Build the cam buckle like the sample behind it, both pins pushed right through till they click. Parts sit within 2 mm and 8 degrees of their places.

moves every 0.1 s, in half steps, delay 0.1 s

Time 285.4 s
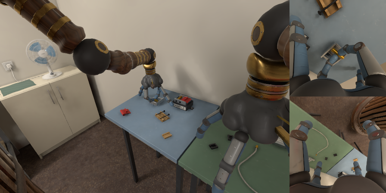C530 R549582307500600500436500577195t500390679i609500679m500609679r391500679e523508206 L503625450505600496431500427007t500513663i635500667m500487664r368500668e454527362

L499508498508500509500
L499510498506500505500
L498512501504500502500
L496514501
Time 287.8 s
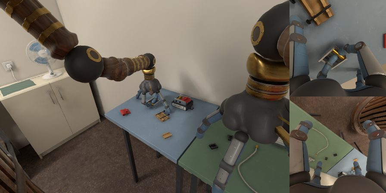C530 R549582307500600500436500577195t500390679i609500679m500609679r391500679e523508206 L498630445500600500431500427011t500515663i634500668m500485664r368500668e449530356

Li506500495r493500495
Li507500495r490500492
Li505500496m500500499r489500492
Li505500496r492500494
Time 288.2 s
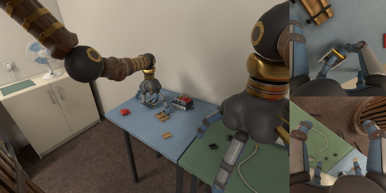C530 R549582307500600500436500577195t500390679i609500679m500609679r391500679e523508206 L498630445500600500431500427017t500518663i638500665m500481664r361500663e449530356

Li507500494r495500496
hold
hold
L496490501i502500498
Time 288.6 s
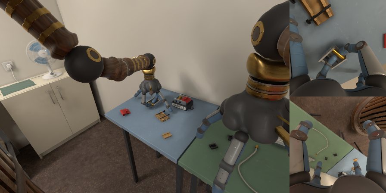C530 R549582307500600500436500577195t500390679i609500679m500609679r391500679e523508206 L498630445500600500431500427016t500518663i644500659m500482663r354500658e449530356

L494480499
L486472497498502501500
L475466495497504502500t500501500i503500498m500499500
L461464493495510506500
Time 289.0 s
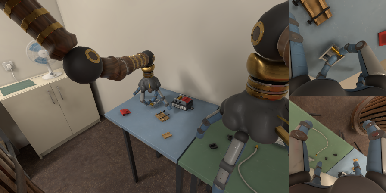C530 R549582307500600500436500577195t500390679i609500679m500609679r391500679e523508206 L496624444499600500430499428016t500518663i644500660m500482663r354500658e448531354

L446466489491514508500i502500498
L429474486488518511500e482510495
L417482485487522514500
L413492483487524516500
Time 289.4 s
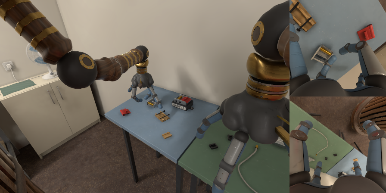C530 R549582307500600500436500577195t500390679i609500679m500609679r391500679e523508206 L483619441493600494423491437018t500519663i646500657m500481663r354500658e445533353

L415498483488524518500
L427500485489520515500
L440498488492516513500
L459500490494512509500e486508500
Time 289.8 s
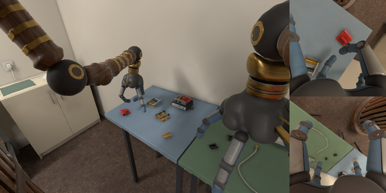C530 R549582307500600500436500577195t500390679i609500679m500609679r391500679e523508206 L465618438479597489415476453018t500519663i646500658m500481663r354500658e434539353

L474500494496506505500
L486500497498502504500
hold
hold
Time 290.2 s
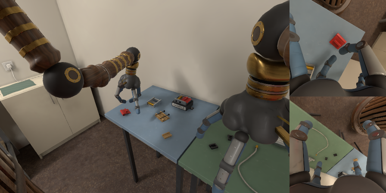C530 R549582307500600500437500577195t500390679i609500679m500609679r391500679e523508206 L462618437476596488414473456018t500519663i646500658m500481663r354500658e432540352

hold
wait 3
L495504496
L492512491
L490522485
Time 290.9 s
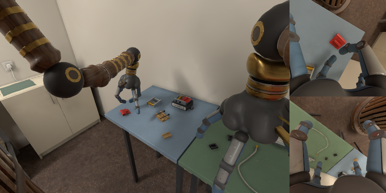C530 R549582307500600500436500577195t500390679i609500679m500609679r391500679e523508206 L462618437476596488414473456018t500519663i646500658m500481663r354500658e432540352

L486528480499502498500
L485530481
L485530486
L490526490
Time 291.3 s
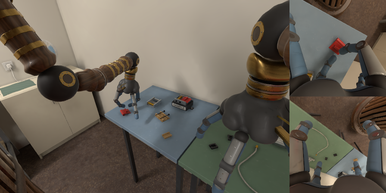C530 R549582307500600500436500577195t500390679i609500679m500609679r391500679e523508206 L459625433476596488414473457018t500519663i646500658m500481663r354500658e427542350

L494520495
L496512498
L494506499
hold
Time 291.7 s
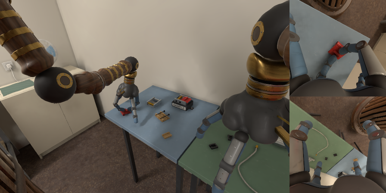C530 R549582307500600500436500577195t500390679i609500679m500609679r391500679e523508206 L458629431476596488414473457018t500519663i646500658m500481663r354500658e426542350

L497500499
hold
Lt500494500m500505500
hold
Lm500505500
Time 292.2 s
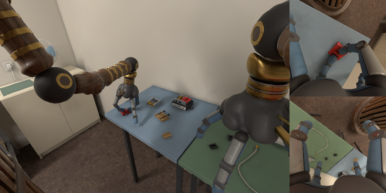C530 R549582307500600500436500577195t500390679i609500679m500609679r391500679e523508206 L458629431476596488414473457013t500516663i646500658m500483663r354500658e426542350

Lt500494500m500505500
Lt500495500m500505500
Lt500499499m500501499
Lt500499497i498500501m500504496r501500500
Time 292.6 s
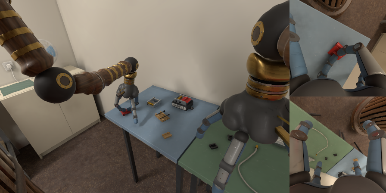C530 R549582307500600500436500577195t500390679i609500679m500609679r391500679e523508206 L458629431476596488414473457004t500511664i646500658m500487664r354500658e426542350

Lt500497495i494500505m500507494r504500503
Lt500495496i492500506m500508494r508500506
Li492500506r508500506
Li492500506r508500506
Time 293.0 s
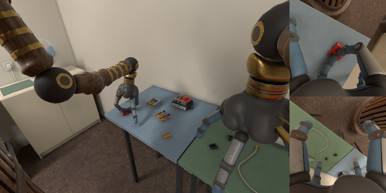C530 R549582307500600500436500577195t500390679i609500679m500609679r391500679e523508206 L458629431476596488414473457004t500511662i641500661m500488662r358500661e426542350

Li492500505r508500506
Li492500505r508500505
Li492500505r508500505
Li492500505r508500505
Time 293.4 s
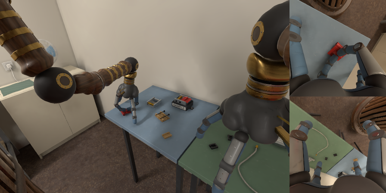C530 R549582307500600500436500577195t500390679i609500679m500609679r391500679e523508206 L458629431476596488414473457003t500511662i630500669m500488662r369500669e426542350

Li493500504r508500505
L497496499i493500504r509500505
L497490499i493500504r509500504
L498480501
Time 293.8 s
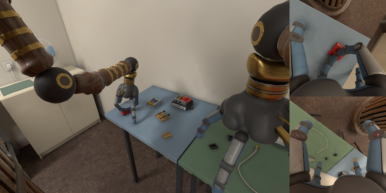C530 R549582307500600500436500577195t500390679i609500679m500609679r391500679e523508206 L458629431476596488414473457003t500511662i623500673m500488662r378500674e426542350

L505472504502498499500i495500503m500506496r504500502
L515464507502496496500
L528462512503494493500e530486501
L544466521504490492500e543482507
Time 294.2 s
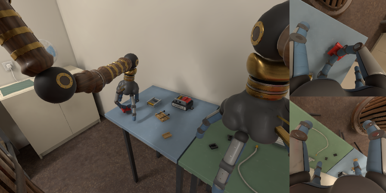C530 R549582307500600500436500577195t500390679i609500679m500609679r391500679e523508206 L460623432478597488414475455003t500511662i617500677m500488662r384500677e427542349

L559476530506486488500e548478510
L574488534510484483500e551476511
L582494538514480481500e551474511
L585494539514480481500e547474511
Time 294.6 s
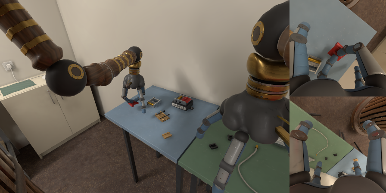C530 R549582307500600500437500577195t500390679i609500679m500609679r391500679e523508206 L473618438487599491417484446003t500511662i616500677m500488662r384500677e438537351

L585494539515480483500e544474511
L585498539516480481500e541476510
L577500534515482483500e535478512
L566500529513486486500e528480512
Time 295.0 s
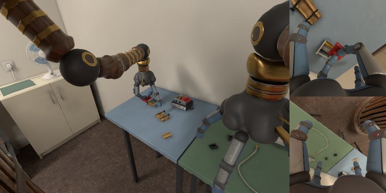C530 R549582307500600500436500577195t500390679i609500679m500609679r391500679e523508206 L493617447500600500426500433003t500511662i616500677m500488662r384500677e448531354

L549502522510492490500e521486512
L531504513505496494500
L515502507
hold
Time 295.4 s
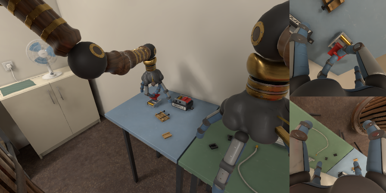C530 R549582307500600500436500577195t500390679i609500679m500609679r391500679e523508206 L505618452507600506431509428003t500511662i616500677m500488662r384500677e453528357

L497500499502500499500
hold
hold
L497498499
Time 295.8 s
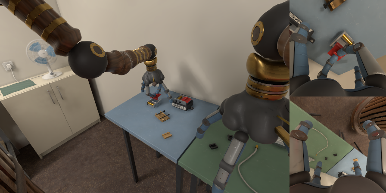C530 R549582307500600500436500577195t500390679i609500679m500609679r391500679e523508206 L506618453507599507431510428003t500511662i616500677m500488662r384500677e453528357

hold
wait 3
L497504499494500499500
L498510501489500498500
L498514501489502498500
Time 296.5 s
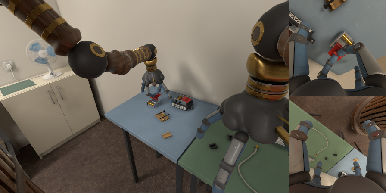C530 R549582307500600500436500577195t500390679i609500679m500609679r391500679e523508206 L506619453507600506431509428003t500511662i616500677m500488662r384500677e453528358

L498512501493502497500
L498508501496500498500
L496502501
L496500501500500500500
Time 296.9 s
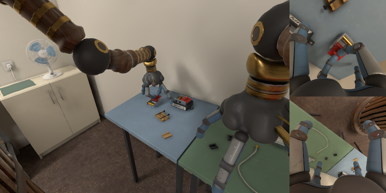C530 R549582307500600500436500577195t500390679i609500679m500609679r391500679e523508206 L506622453509600500431506428003t500511662i616500677m500488662r384500677e455527362

L496502501504500502500
L498504501506500505500
L499508498507500507500
L499512498506500505500
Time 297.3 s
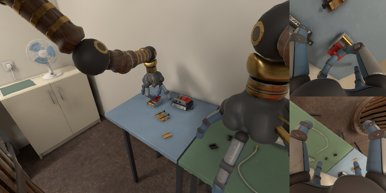C530 R549582307500600500436500577195t500390679i609500679m500609679r391500679e523508206 L506622453507600502431506428003t500511662i616500677m500488662r384500677e454527361

L499516498502500503500
L499516498495500506500
L499510503491500508500
L501506504491500508500
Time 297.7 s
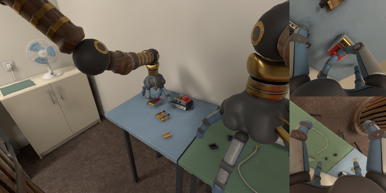C530 R549582307500600500436500577195t500390679i609500679m500609679r391500679e523508206 L506626452502600503431504428003t500511662i616500677m500488662r384500677e455527363

L499504503490500507500
hold
hold
hold
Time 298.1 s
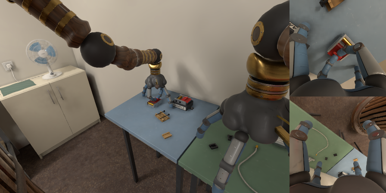C530 R549582307500600500436500577195t500390679i609500679m500609679r391500679e523508206 L506627453497600497431496428003t500511662i616500677m500488662r384500677e458524370

hold
Lt500496497m500505497
Lt500499499m500502499
Lt500501500m500499500
Lt500502500
Lt500502500m500498500
Lt500502500m500497500
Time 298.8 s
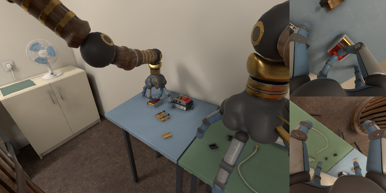C530 R549582307500600500436500577195t500390679i609500679m500609679r391500679e523508206 L506627453497600497430496428006t500513663i616500677m500487662r384500677e458524369

Lt500503500m500497500
Li507500497r493500497
Lt500502500i517500491r483500491
Li517500490r480500489
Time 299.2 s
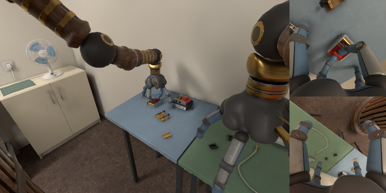C530 R549582307500600500436500577195t500390679i609500679m500609679r391500679e523508206 L506627453497600497430496428012t500516663i619500676m500484662r381500676e458524369

Li515500490r484500489
Li513500491m500499501r487500490
Li512500490r494500495
L497498499i509500493
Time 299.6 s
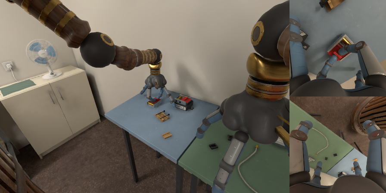C530 R549582307500600500436500577195t500390679i609500679m500609679r391500679e523508206 L506627453497600497430496428013t500516663i639500664m500484663r364500666e458524369

L498490497
L498480494500496500500r495500496
L499474481500490500500r495500496
L500470468500480500500m500501500r494500494e510494462
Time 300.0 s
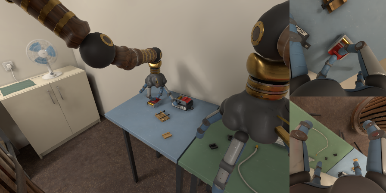C530 R549582307500600500436500577195t500390679i609500679m500609679r391500679e523508206 L506624452497600497432496427014t500516663i646500658m500483663r360500663e458524368

L501468448502468499500e510492444
L504470432502456499500i500500499r496500496e506492431
L505478416502442499500r497500497e503490420
L506486406500434500500i501500499r497500497e503484413
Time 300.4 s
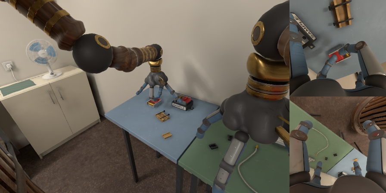C530 R549582307500600500437500577195t500390679i609500679m500609679r391500679e523508206 L508618437500600498461498408013t500516663i643500660m500484663r359500662e458523350

L508490402501432502500i505500496e505478412
L508494407501434502500i505500496r497500497e505472416
L508496419501442502500i503500497r497500497e506470431
L505496436501454502500r497500497e505472448
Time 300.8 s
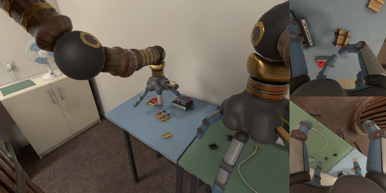C530 R549582307500600500436500577195t500390679i609500679m500609679r391500679e523508206 L509616419501600499505499400013t500516663i646500657m500484663r361500664e458519334

L502496457500470500500
L499496474500482500500i503500497
L496498488
L499500496498498501500r494500495
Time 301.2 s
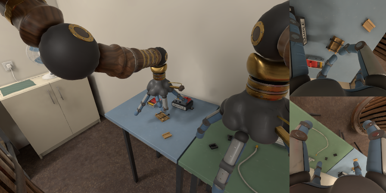C530 R549582307500600500436500577195t500390679i609500679m500609679r391500679e523508207 L510616410501600500526500403013t500516663i643500660m500484663r363500665e458515325

hold
L498498501500500500500
L496498501r495500496
Lr495500496
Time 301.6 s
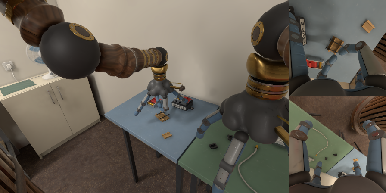C530 R549582307500600500436500577195t500390679i609500679m500609679r391500679e523508207 L510616410500600500526500403013t500516663i644500660m500484663r361500663e459515325

Lr495500496
Lr496500496
Lr497500497
hold
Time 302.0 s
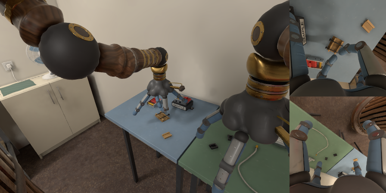C530 R549582307500600500436500577195t500390679i609500679m500609679r391500679e523508206 L510616410500600500526500403013t500516663i644500660m500484663r356500659e459515325

hold
L502504499
L503512498
L507524495
L510532493
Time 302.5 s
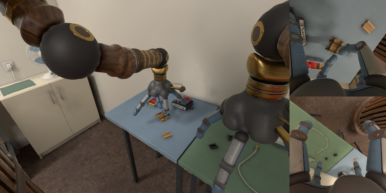C530 R549582307500600500436500577195t500390679i609500679m500609679r391500679e523508207 L511618410500600500526500403013t500516663i644500660m500484663r354500658e459515326

L511534495
L507532495
L502526499
L499520498
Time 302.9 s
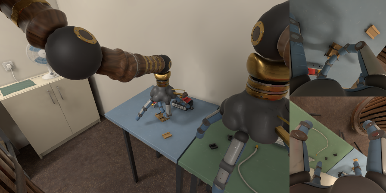C530 R549582307500600500436500577195t500390679i609500679m500609679r391500679e523508207 L513625409500600500526500403013t500516663i644500660m500484663r354500658e458517329

L497512499
L497506499
hold
hold
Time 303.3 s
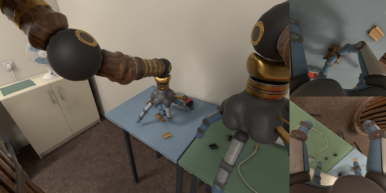C530 R549582307500600500436500577195t500390679i609500679m500609679r391500679e523508206 L514628409500600500526500403013t500516663i644500660m500484663r354500658e458518330

Lt500497500i502500498m500503500
Lt500495500m500505500
Lt500495500m500505500
Lt500495500i503500497m500505500
Lt500495500m500505500
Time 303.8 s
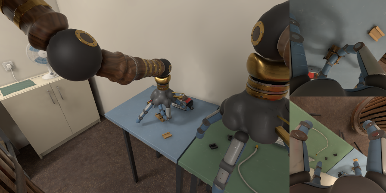C530 R549582307500600500436500577195t500390679i609500679m500609679r391500679e523508207 L514628409500600500526500403005t500512663i643500661m500488663r354500658e458518330

Lt500495500m500505500
Lt500499499i503500497m500502498
Li501500499m500503497r505500504
Li499500500m500502497r507500506
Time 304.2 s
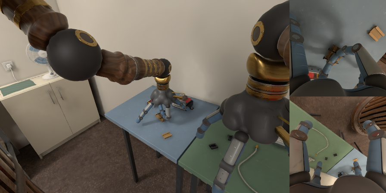C530 R549582307500600500436500577195t500390679i609500679m500609679r391500679e523508207 L514628409500600500526500403000t500508664i642500661m500491664r354500658e458518330

Lt500497499i499500501m500503499r507500506
Lt500497499r506500505
L499500498i502500499r505500504
L500500493
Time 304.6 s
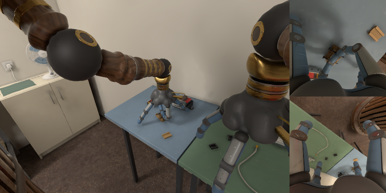C530 R549582307500600500436500577195t500390679i609500679m500609679r391500679e523508207 L514628409500600500526500403000t500508663i639500664m500492664r362500664e458518330

L501498487
L504498478i499500501m500503498r502500501
L505498472i497500502
L503498476
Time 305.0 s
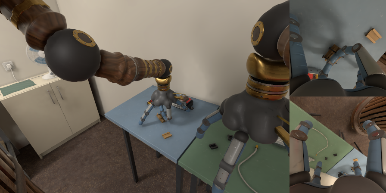C530 R549582307500600500436500577195t500390679i609500679m500609679r391500679e523508207 L514628406500600500526500403000t500508663i640500663m500492663r365500666e457517328

L500498483i499500500
L500498493i498500501
L499494498
L497484502
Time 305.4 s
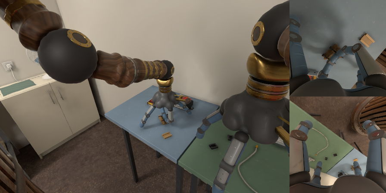C530 R549582307500600500436500577195t500390679i609500679m500609679r391500679e523508207 L515628402500600500526500403000t500508663i636500665m500492663r366500667e456517326

L496474505500502500500
L497466514500510500500e512490499
L497464527500518500500
L496468544500534500500
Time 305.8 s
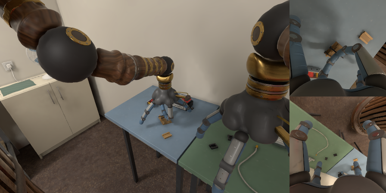C530 R549582307500600500436500577195t500390679i609500679m500609679r391500679e523508207 L515622404500600500521500402000t500508663i635500666m500492663r366500667e458516325

L497474558500550500500
L494484569500562500500
L496492578500568500500
L494498579500570500500e501522575
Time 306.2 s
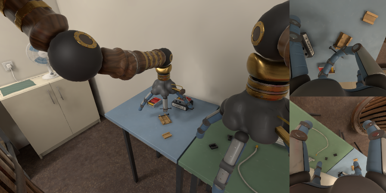C530 R549582307500600500436500577195t500390679i609500679m500609679r391500679e523508207 L515618415500600500487500401000t500508663i635500666m500492663r366500667e457519333

L495502577499568498500e501516572
L497514566499558498500e501514568
L494528555501544497500e499510562
L496536539501528497500
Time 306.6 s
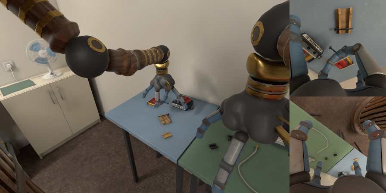C530 R549582307500600500437500577195t500390679i609500679m500609679r391500679e523508206 L515620433499600499438499422000t500508663i635500666m500492663r366500667e457524352

L495540525502514499500
L499534513
L499522506
L497510502
